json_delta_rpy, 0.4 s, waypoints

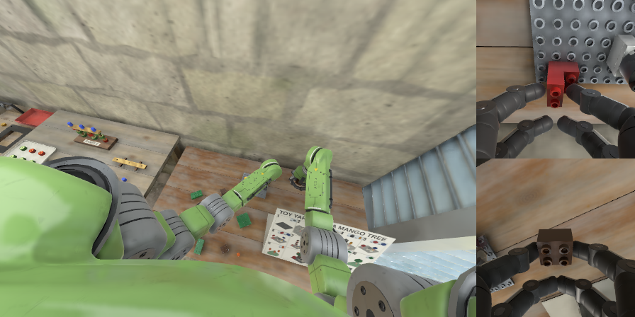R 489 -197 135, 0 0 -100, -40 -92 0, 25, tips 18 -20 146, 18 21 146, -18 6 141, -18 -4 140. L 543 -37 50, 37 1 -93, 1 100 1, 20, tips 18 18 146, 18 -18 146, -18 -10 144, -18 10 144. Base. Camera 100 17 894, 51 14 -85, 25 -97 0

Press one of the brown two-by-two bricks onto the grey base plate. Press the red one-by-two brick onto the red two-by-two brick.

{"right": {"position": {"x": 0.0, "y": 0.0, "z": -0.1}, "grip": 0.08, "thumb": {"thumb_x": 0.0, "thumb_y": 28.2, "thumb_z": -13.1}, "index": {"index_x": 0.0, "index_y": -38.5, "index_z": -20.2}, "middle": {"middle_x": 0.0, "middle_y": -20.0, "middle_z": -12.4}, "ring": {"ring_x": 0.0, "ring_y": 19.1, "ring_z": -11.1}}, "left": {"position": {"x": -11.6, "y": 20.2, "z": 31.2}, "rotation": {"roll": -0.1, "pitch": 0.8, "yaw": 5.1}, "grip": 0.37, "thumb": {"thumb_x": 0.0, "thumb_y": 15.6, "thumb_z": 0.8}, "index": {"index_x": 0.0, "index_y": -15.2, "index_z": 0.8}, "middle": {"middle_x": 0.0, "middle_y": -23.1, "middle_z": 2.6}, "ring": {"ring_x": 0.0, "ring_y": 23.0, "ring_z": 2.7}}}
